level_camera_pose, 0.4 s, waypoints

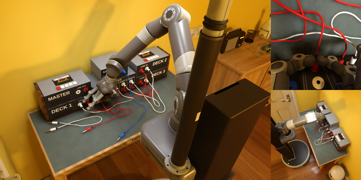R -161 948 1051, -31 95 -1, -76 -26 -60, 0, tips 0 -13 158, 30 106 171, 0 10 160, -30 101 174. Camera 996, 3 63 78, 100 -4 0
R460737513469595499424474440000t500500500i500500500m500500500r500500500

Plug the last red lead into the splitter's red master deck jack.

R459737514468595500424475440000t500506497i500494502m500490495r500494503
